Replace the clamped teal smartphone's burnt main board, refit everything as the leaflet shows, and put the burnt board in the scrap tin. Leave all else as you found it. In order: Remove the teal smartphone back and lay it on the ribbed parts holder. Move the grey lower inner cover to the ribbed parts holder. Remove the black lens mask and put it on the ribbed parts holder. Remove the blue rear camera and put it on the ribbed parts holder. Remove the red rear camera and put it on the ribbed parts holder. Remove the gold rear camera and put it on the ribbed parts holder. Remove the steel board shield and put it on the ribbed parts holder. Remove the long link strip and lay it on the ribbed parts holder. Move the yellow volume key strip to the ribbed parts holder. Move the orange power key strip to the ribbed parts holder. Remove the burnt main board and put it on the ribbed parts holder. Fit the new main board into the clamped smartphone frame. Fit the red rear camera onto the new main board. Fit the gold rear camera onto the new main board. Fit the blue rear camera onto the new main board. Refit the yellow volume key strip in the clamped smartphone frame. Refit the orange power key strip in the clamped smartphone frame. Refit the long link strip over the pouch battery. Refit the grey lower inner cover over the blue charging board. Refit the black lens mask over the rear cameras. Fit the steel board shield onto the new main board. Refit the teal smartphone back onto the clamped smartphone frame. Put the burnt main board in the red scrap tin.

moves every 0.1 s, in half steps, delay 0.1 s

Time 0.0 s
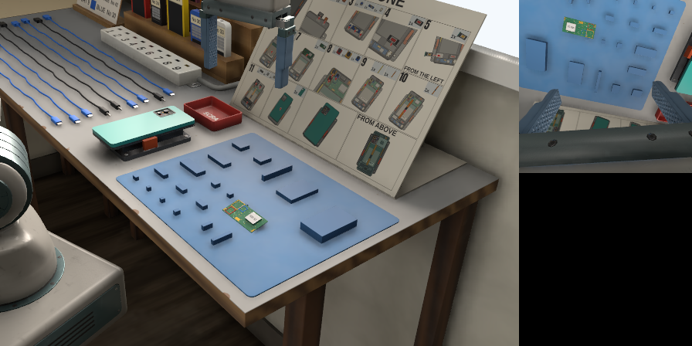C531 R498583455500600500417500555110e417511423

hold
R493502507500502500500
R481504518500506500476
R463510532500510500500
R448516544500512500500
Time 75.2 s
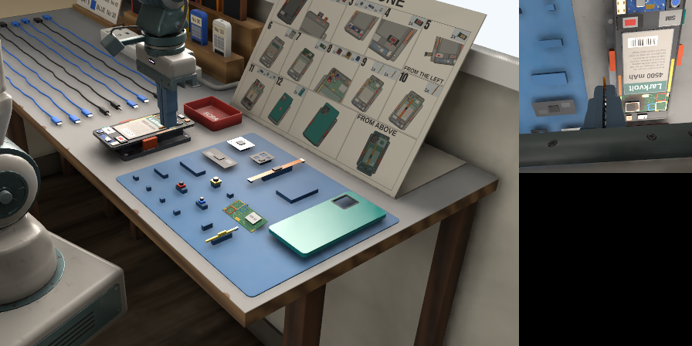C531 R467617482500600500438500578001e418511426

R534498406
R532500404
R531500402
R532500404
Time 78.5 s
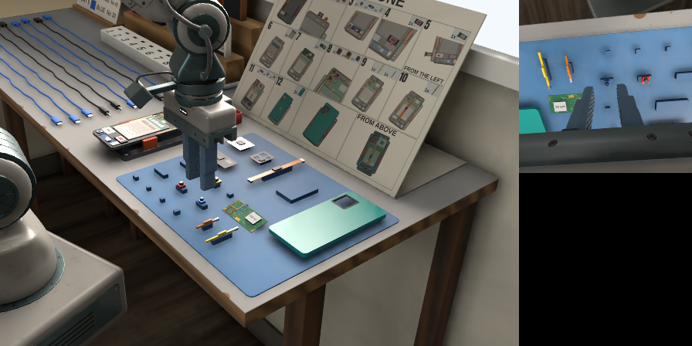C531 R482617442500600499438500578026e412511418

R472500610
R472500610
R471500608
R471500608
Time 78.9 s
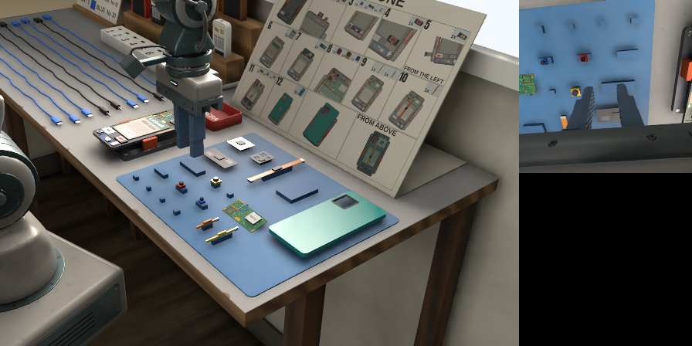C531 R477617464500600499438501578026e415511422

R472502610
R473502607
R475506596
R478510582
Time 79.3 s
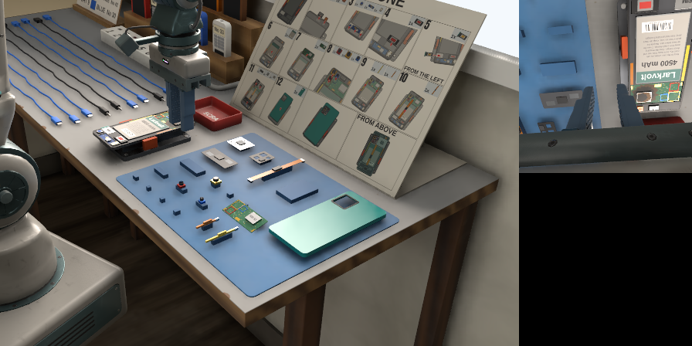C531 R471617486500600499438501578026e421512429

R484510559
R491506537
R497502517
hold
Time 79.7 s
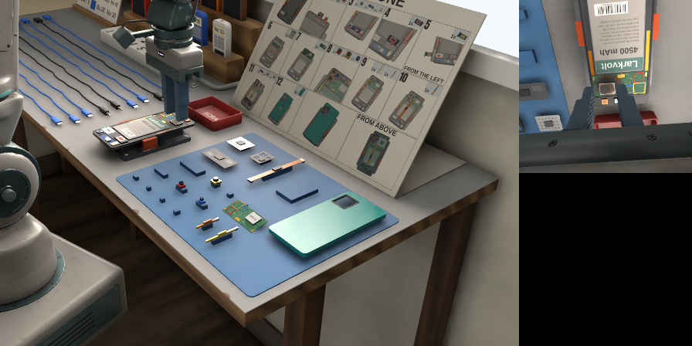C531 R468619497500600499438501578026e426513436

hold
hold
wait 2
R500508500
R500518500502500499500
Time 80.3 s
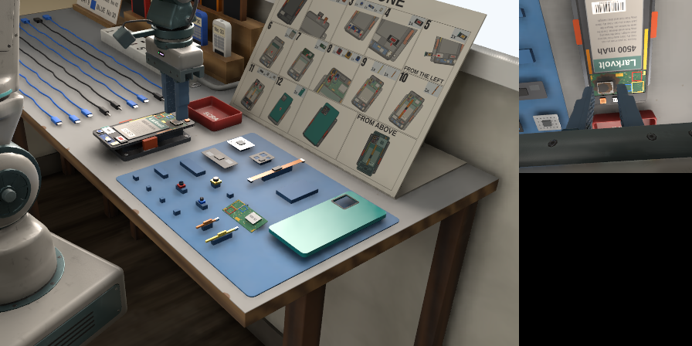C531 R468619497500600500438500578026e426513437

R500518500
R502512499
hold
hold
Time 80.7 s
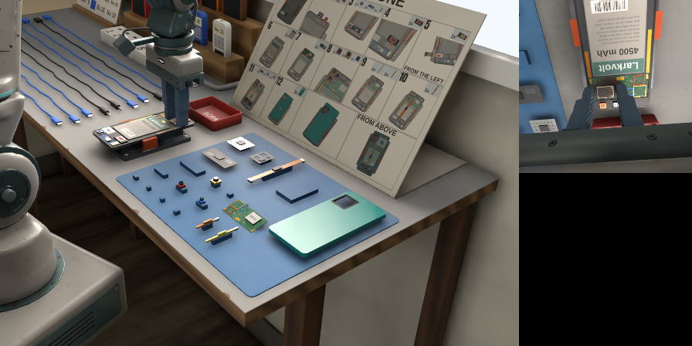C531 R468622497500600500438500578026e427513438

hold
R500500500500500500494
hold
hold
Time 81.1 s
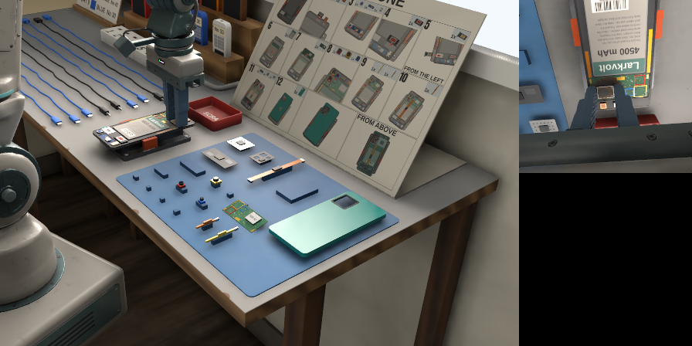C531 R468622497500600500438500578020e427513438

hold
R500500500500500500479
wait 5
R500496500
R500492500
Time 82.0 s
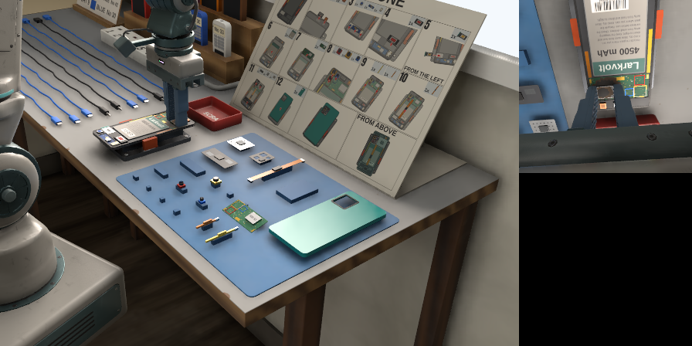C531 R468622497500600500438500578019e427513438

R500484500
R503478493
R513476462
R527478429
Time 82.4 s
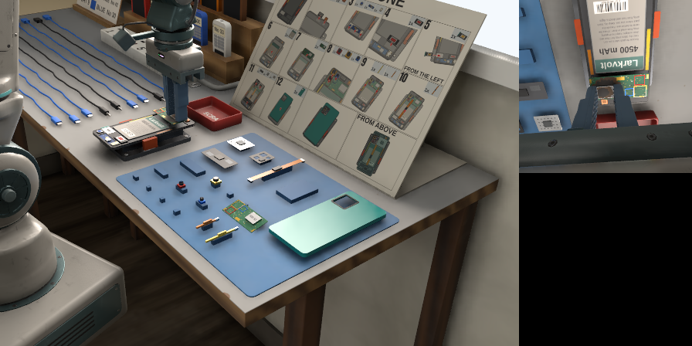C531 R468619496500600500438500578019e426513436

R536486409
R538496405
R536512406
R534524410
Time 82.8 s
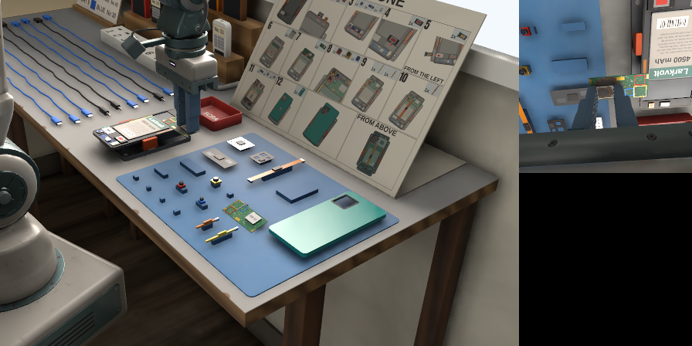C531 R476617478500600501438499578019e421512428

R527528429
R518524452
R511514476
R504506492
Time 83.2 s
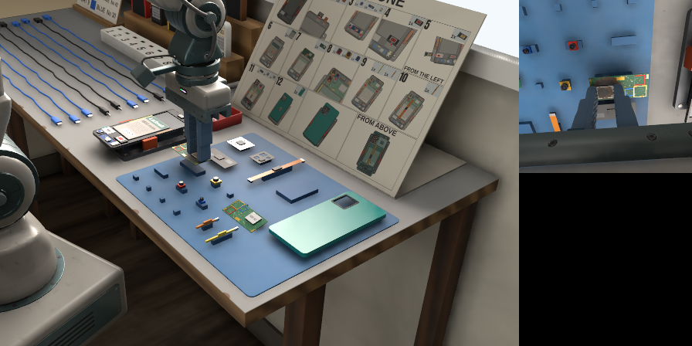C531 R480622465500600501438500578019e420511426

hold
hold
hold
R500510500
R502522499498498501500
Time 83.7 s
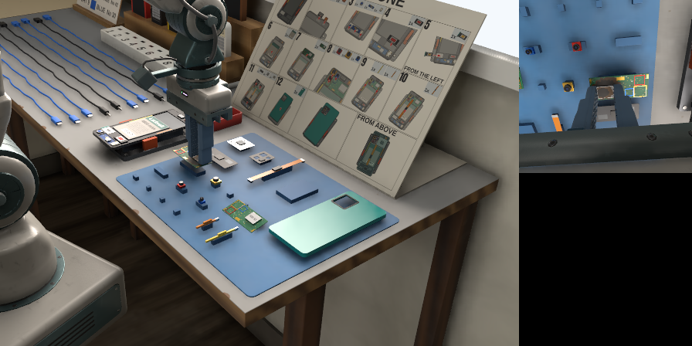C531 R481622465500600500438500578019e421511426

R502522499
R500514500500500500500
R500506500
hold
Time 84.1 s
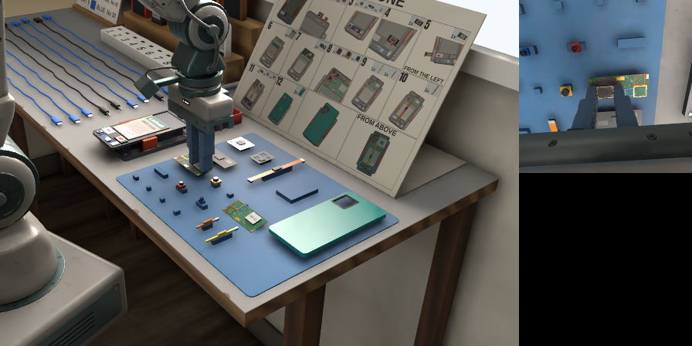C531 R481626465500600500437500578019e423512428

hold
R500500500500500500510
R500500500500500500508
hold
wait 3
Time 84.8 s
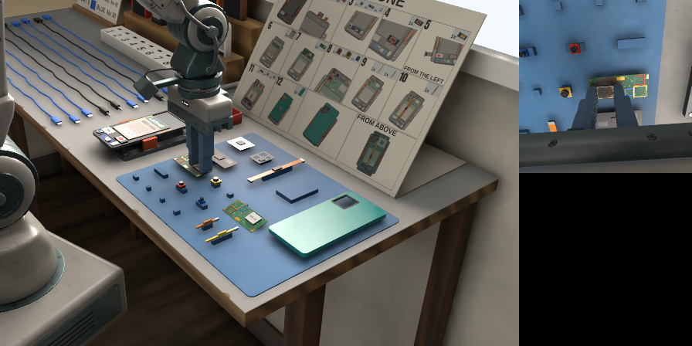C531 R481626465500600500437500578019e423512428

hold
hold
R500494500
R500484500
R505474489502500499500
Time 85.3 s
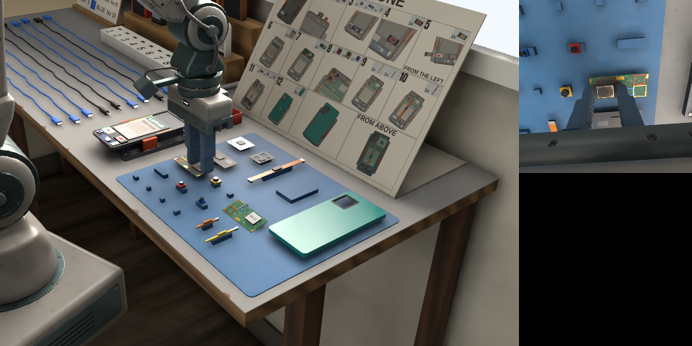C531 R481626465500600500437500578027e423512428

R516468473506500494500
R531466448509500492500
R546470424509500492500
R555480406508500490500
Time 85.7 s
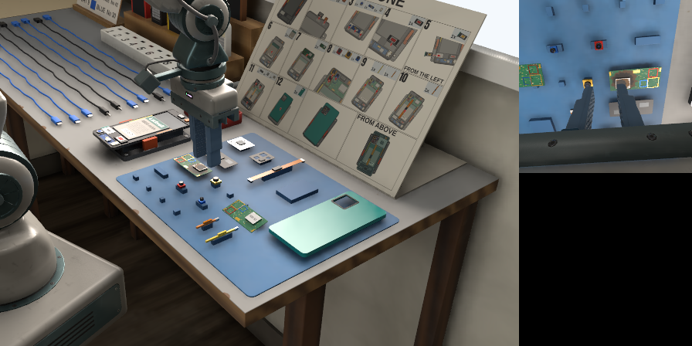C531 R485619458504600504437499578027e418511423

R560492398509500489500
R556506403509500489500
R552522415509500489500
R541526435508502490500
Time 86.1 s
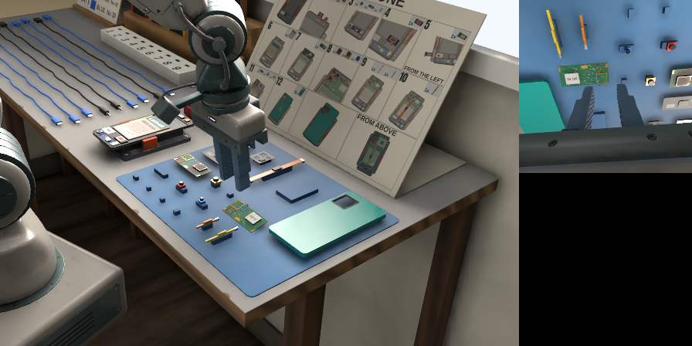C531 R497618438511599512437498578027e417511420

R526522456504502492500
R515514476503500493500
hold
R501502497
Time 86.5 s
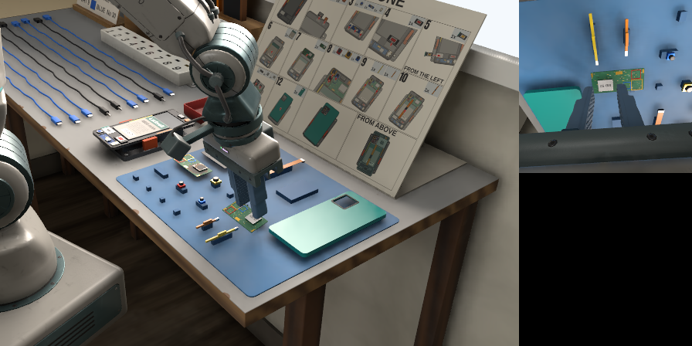C531 R502622430516597515437498578027e422511421

hold
R500500500
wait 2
R501514504
R503526508501502497500
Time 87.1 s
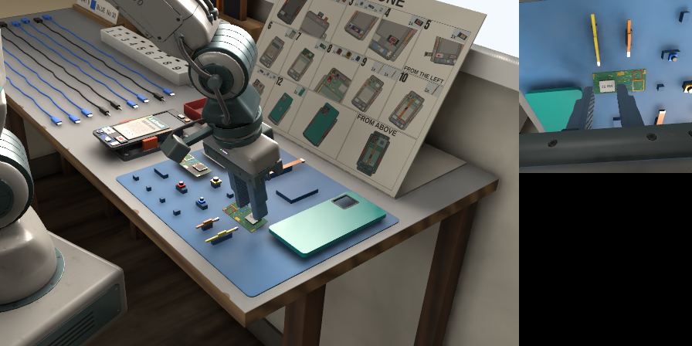C531 R502623430516597515437498578027e422511421

R503526508
R502514503501500497500
R501506502
hold
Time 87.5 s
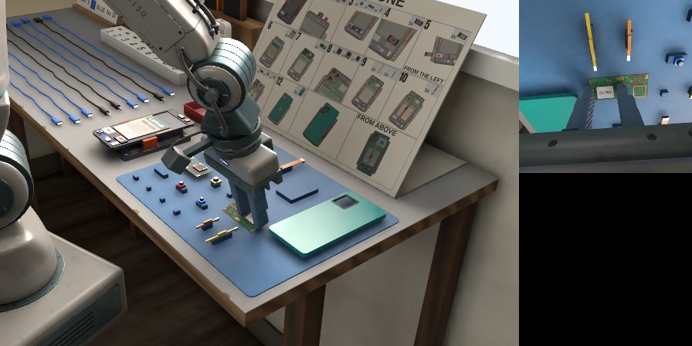C531 R502627431518597515438499578027e425512423

hold
R500500500500500500494
hold
R500500500500500500479
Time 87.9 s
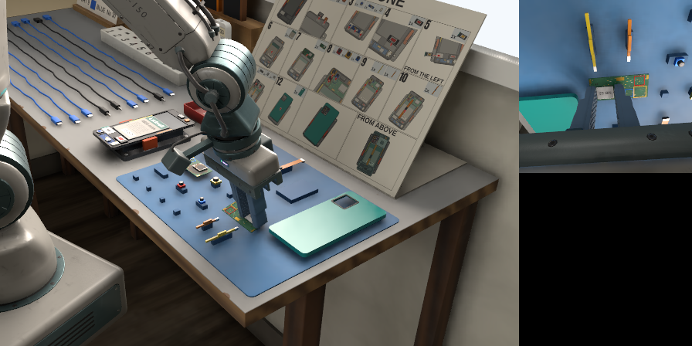C531 R502627431518597515438499578021e425512423

hold
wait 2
R500496500
R500490500
R500482500
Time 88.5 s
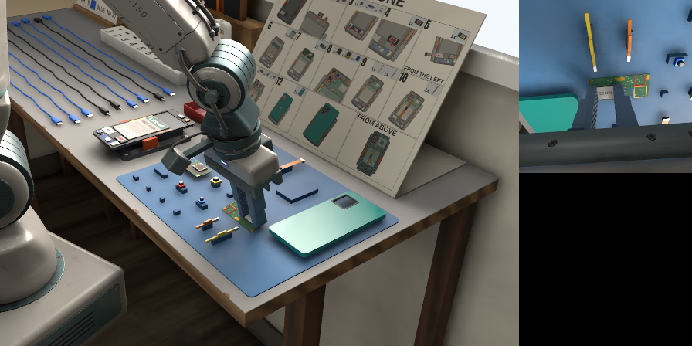C531 R502627431518597515438499578019e425512423

R498478501
R491470518497500502500
R480464539496500505500
R467464565494500506500
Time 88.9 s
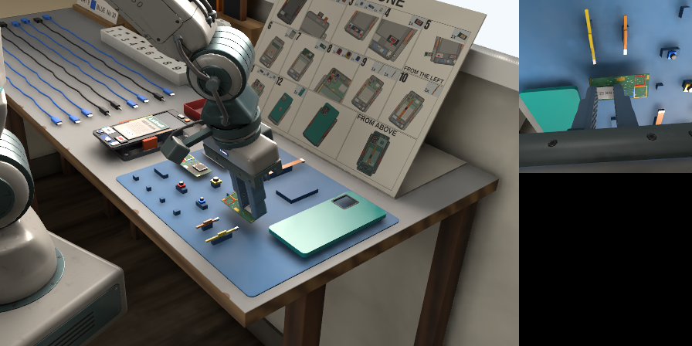C531 R501622432518597515438499578019e421511421

R455470585496500508500
R450482598496500508500
R448494602496500508500
R449500604494500509500
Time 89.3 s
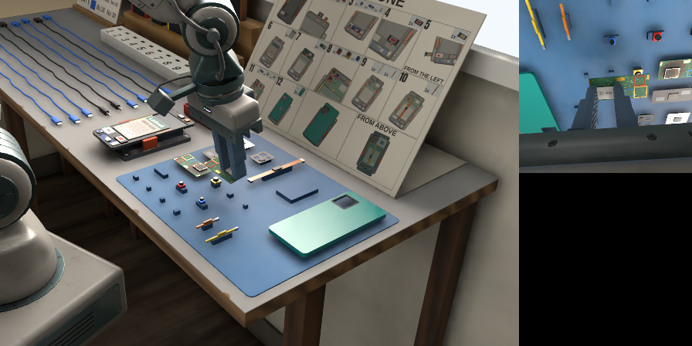C531 R493616448513599511438500578019e415511420

R448502602494500509500
R448500602496500508500
R446500603496500508500
R446500603496500508500
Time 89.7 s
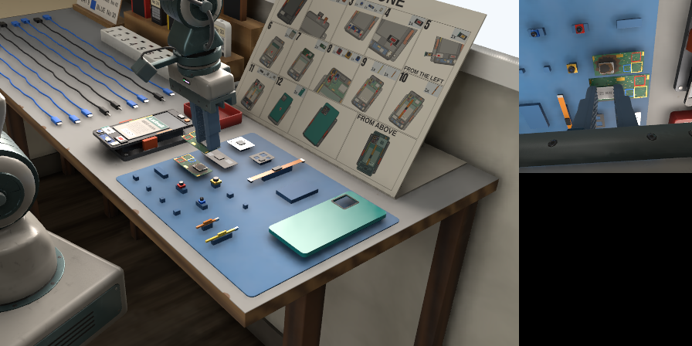C531 R483616469508599506438500578019e416511423

R449504601496500508500
R454508590496498508500
R460514577496498508500
R472514555497500507500
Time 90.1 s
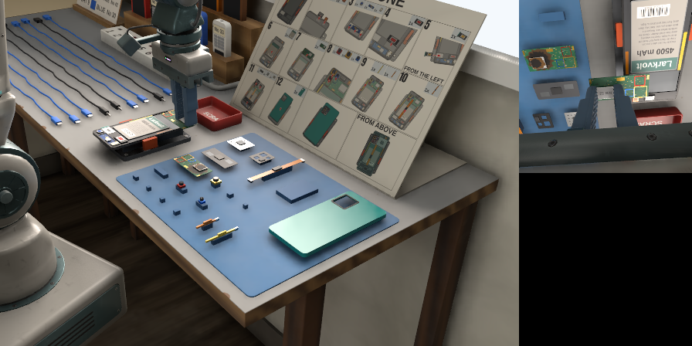C531 R472617489503600502438500578019e422512431

R482510534498500504500
R491504516
hold
hold
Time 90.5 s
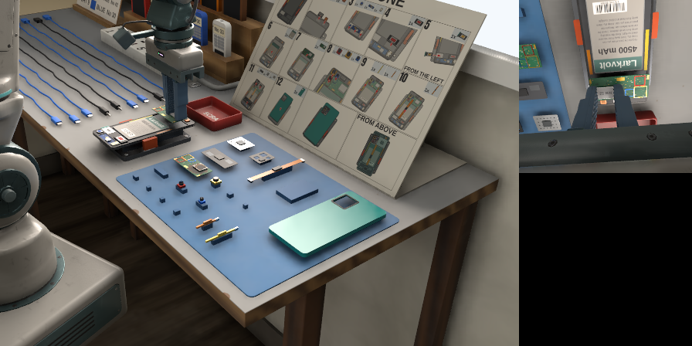C531 R468619497500600500437500578019e426513437

hold
hold
R504504499501502487500
R507508500503502476500
R503510501502500482500
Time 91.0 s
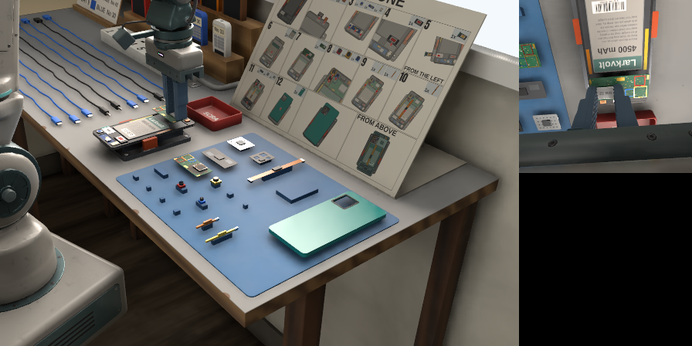C531 R468620497503600500438502578019e425513436

R500510500502500492500
hold
R499502498500500500500
R496500501
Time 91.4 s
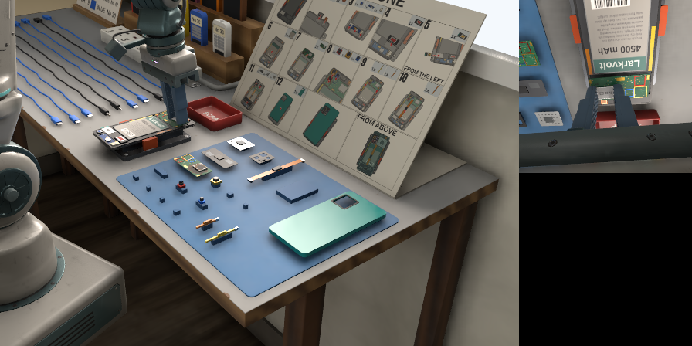C531 R469621497512599502438506579019e424513435

R496500501
R496502501499500506500
R498504501499500513500
R501508502498500516500
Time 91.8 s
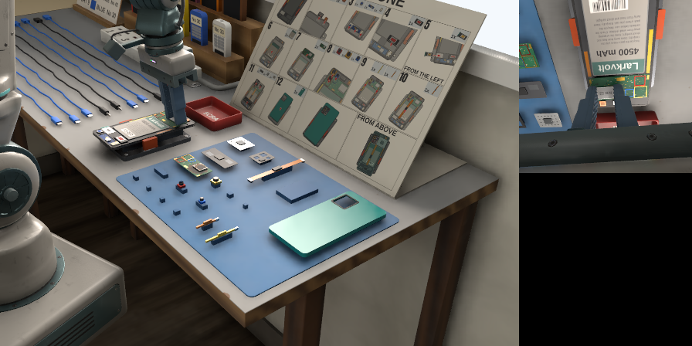C531 R468621497510599501438506578019e424513436

R501508502500500514500
hold
R503504501
hold
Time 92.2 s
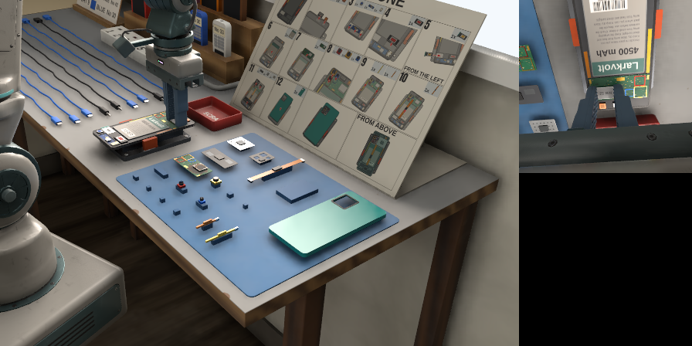C531 R468622498501600500438500578019e427513438

hold
hold
R502502499500500500510
R500498500500500500508
R500490500
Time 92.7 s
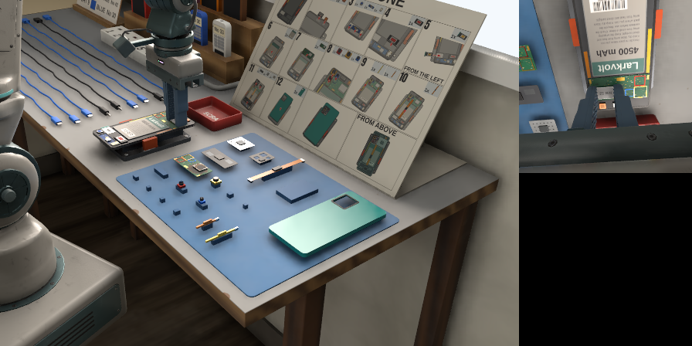C531 R468622498501600500438500578019e427513438

R501480497
R504478481
R507482460500500500486
R511486433
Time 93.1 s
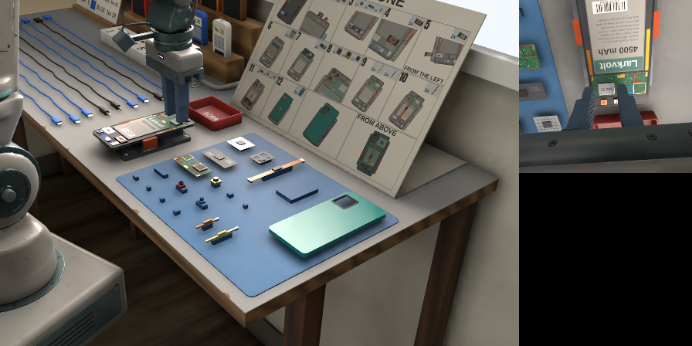C531 R468620496501600500438500578027e425513436

R512490413
R514494402
R514498397
R515502396498498501500
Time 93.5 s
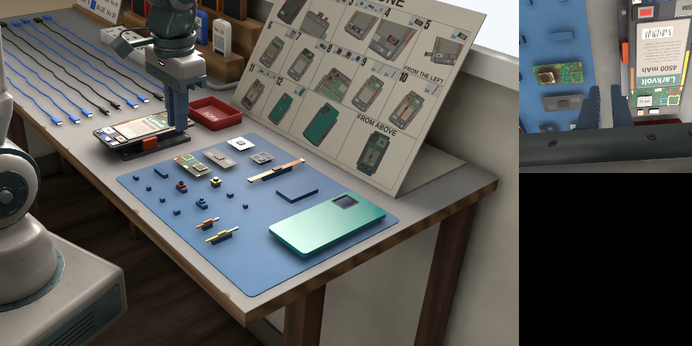C531 R471617480501600501438500578013e418511426

R515506396
R513516407498500501500
R510524421
R508524444
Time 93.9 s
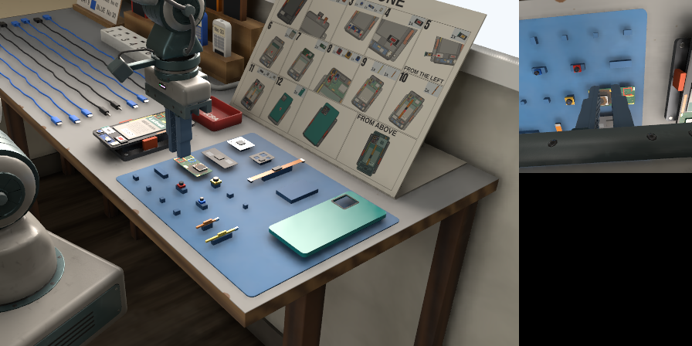C531 R473619459500600501437500578013e412511419

R506518465
R503510483
hold
hold
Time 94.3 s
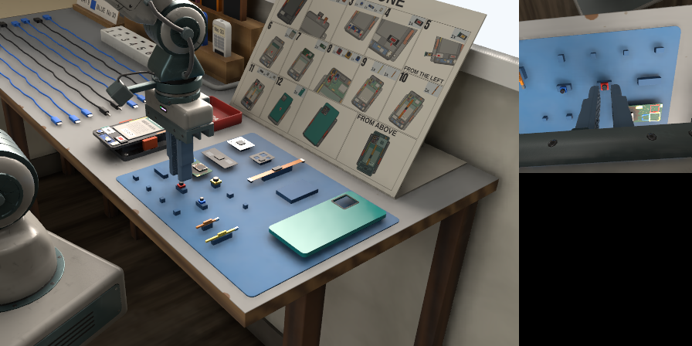C531 R475623451500600500437500578013e412511419

hold
R500508500
R500516500
R500518500
R500512500
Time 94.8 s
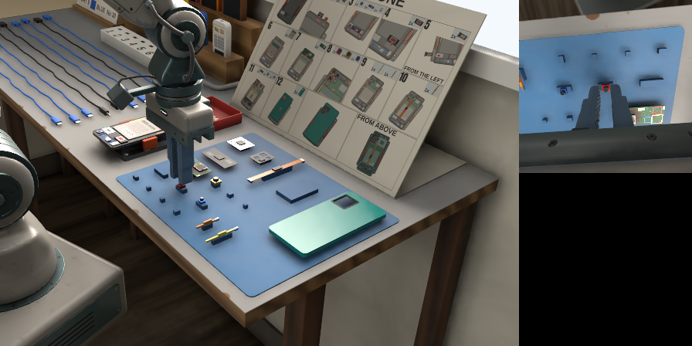C531 R475624451500600500437500578013e413511419

R500506500
hold
hold
R500500500500500500496
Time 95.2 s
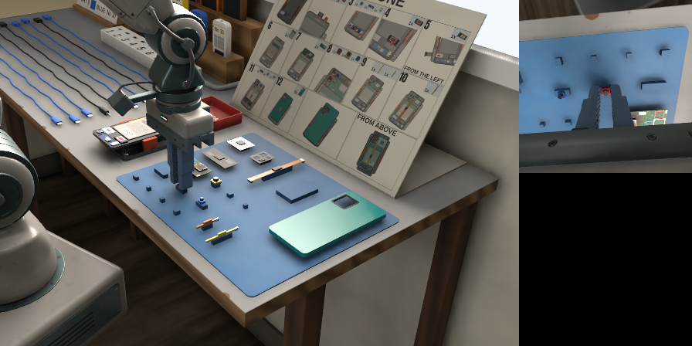C531 R475626451500600500438500578013e414511420

hold
hold
hold
R500500500500500500493
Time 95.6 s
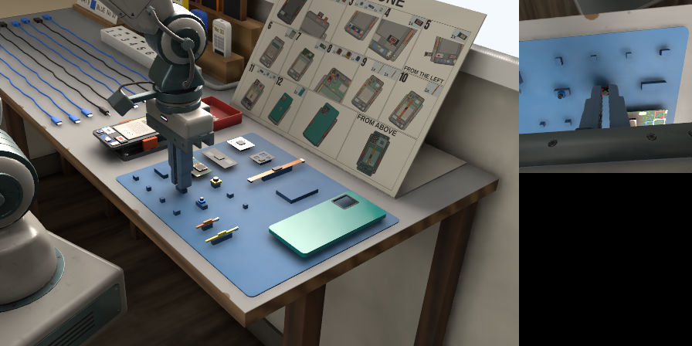C531 R475626451500600500438500578007e414511420

hold
hold
hold
R500496500
R500490500
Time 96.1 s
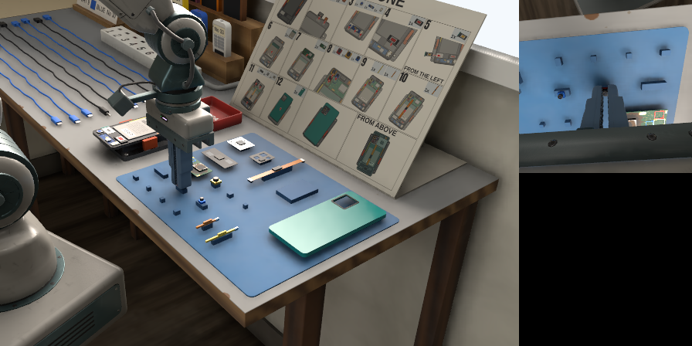C531 R475626451500600500438500578005e414511420

R500484500
R499478503
R495474518
R488472537
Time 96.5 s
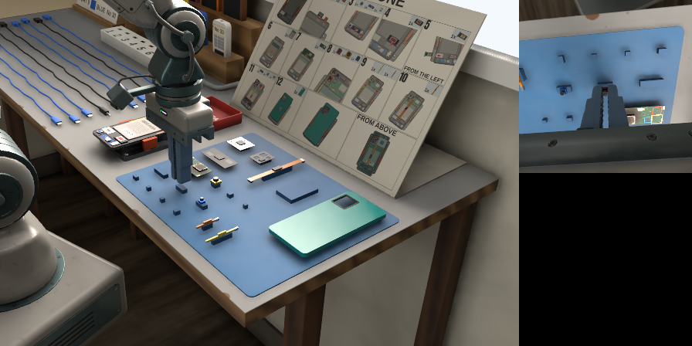C531 R475623451500600500438500578005e412511419

R482472563
R476474580
R474484591
R474494594
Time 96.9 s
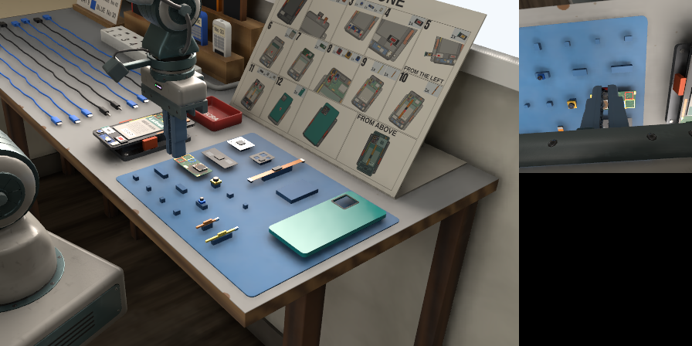C531 R471617462500600500438501578005e411511419

R472500595501500502500
R470500596
R472500595
R474502594
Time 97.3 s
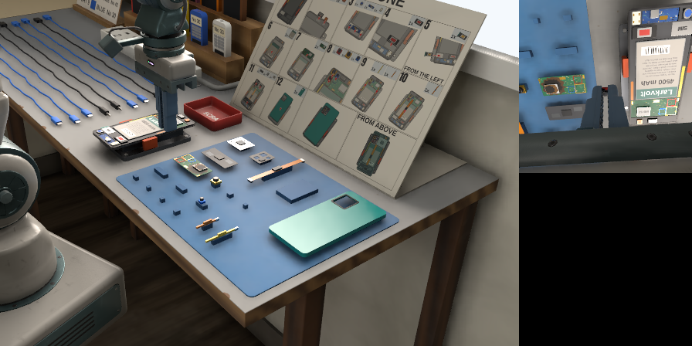C531 R466616482500600499438500578005e417511426

R475506586
R479510574
R485508550
R492506532
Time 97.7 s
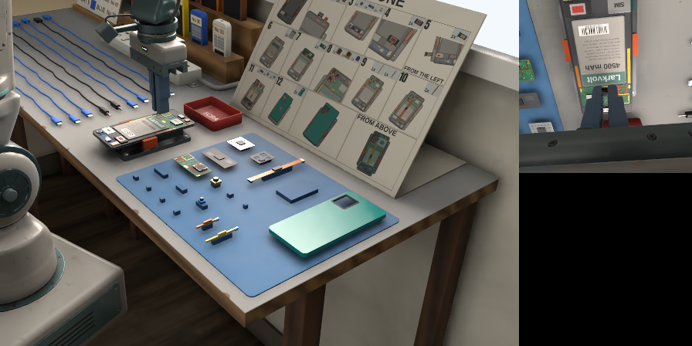C531 R461618499500600499438500578005e423512435

R496502515
hold
R500500500
hold
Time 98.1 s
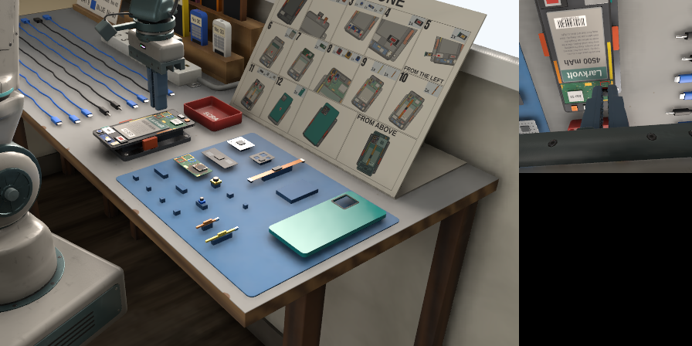C531 R459618504500600500438500578006e425513438

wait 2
R499506498
R499514498500498500500
R499514498
R500512500
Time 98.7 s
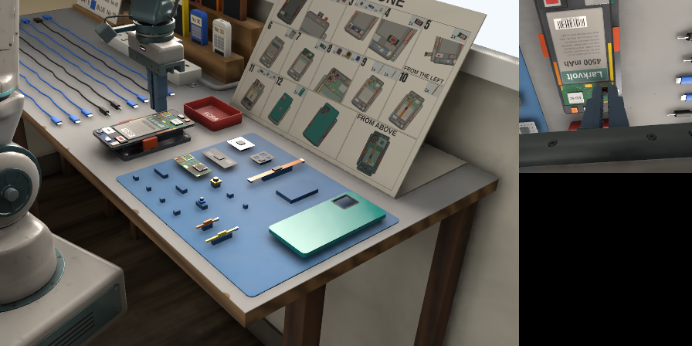C531 R459620504500600500437500578006e425513438

R500510500
R500510500
R500508500
R500510500
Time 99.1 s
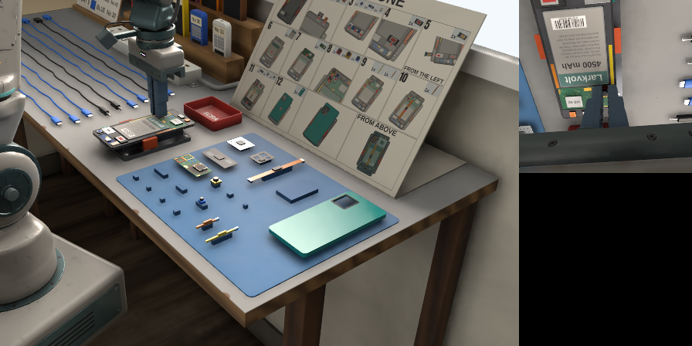C531 R459622504500600500437500578006e426513439

hold
hold
hold
R500504500
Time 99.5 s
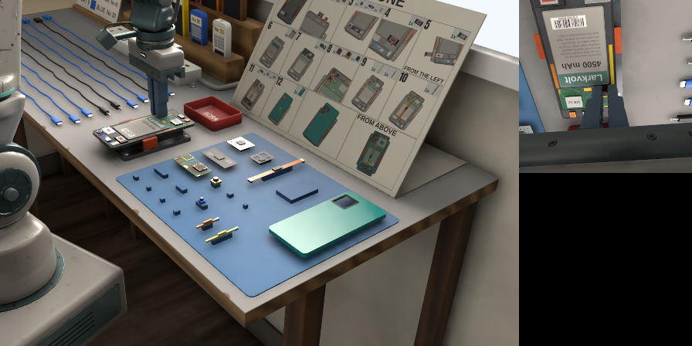C531 R459622504500600500437500578005e426513439

R500498500
hold
hold
hold
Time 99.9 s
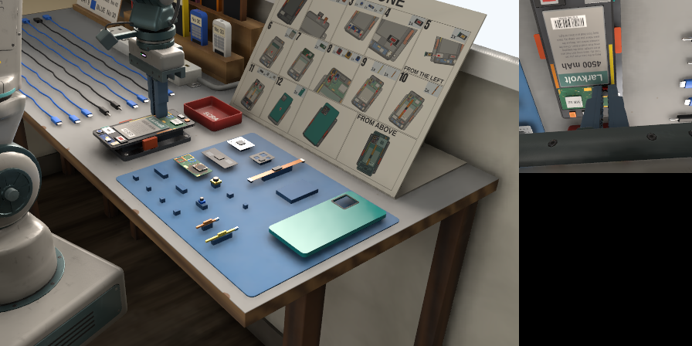C531 R460622504500600500437500578005e426513439

R500498500500500500510
R500500500500500500507
hold
hold
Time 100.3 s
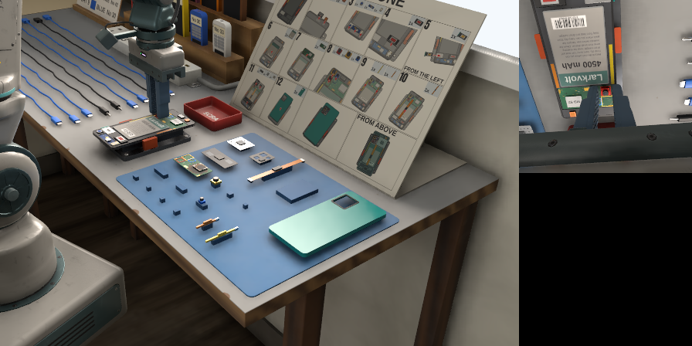C531 R459622504500600500437500578015e426513439

R500494500
R500484500
R506478491
R515482476
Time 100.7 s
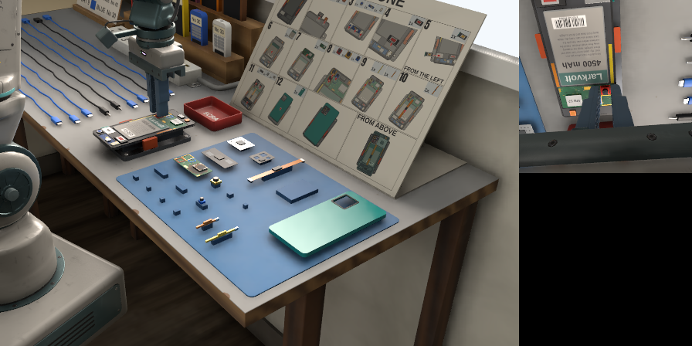C531 R459621504500600500437500578012e425513439

R527490453500502500503
R538492434
R547492419
R551496414
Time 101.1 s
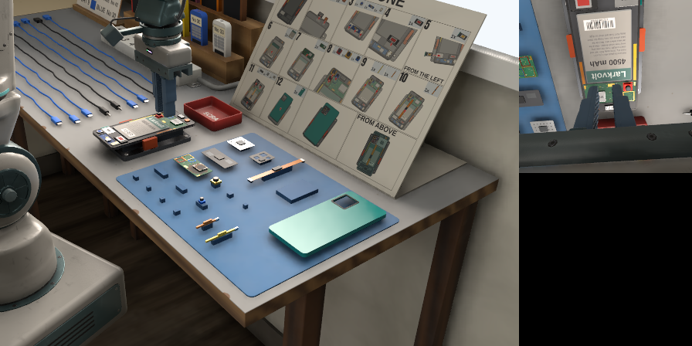C531 R464618495500600500437500578015e423512433

R552500413
R552500412
R551500411
R551504411
